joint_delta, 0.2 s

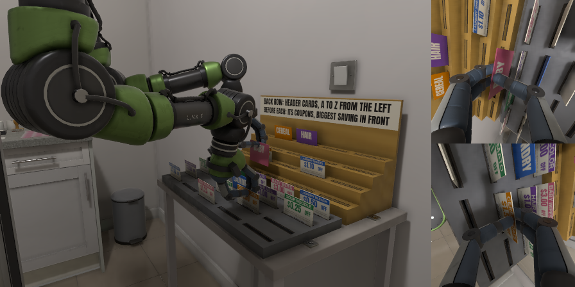R joints -18 -12 102 12 -94 18, 427 -89 35, 53 14 -83, 85 -10 52, 0, tips 0 8 136, 12 19 147, -12 19 147. L joints -21 10 93 12 -107 24, 553 20 125, 53 -15 -84, -85 -9 -52, 0, tips 0 -7 135, 12 -18 147, -12 -19 146. Torso joints 791. Base. Camera 23 -637 305, 50 84 -20, 86 -51 -1

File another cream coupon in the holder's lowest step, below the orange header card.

R497503565502435518500t500502498i500496499m500495499 L534516516494475469500t500499499i500505499m500503499 B500500500
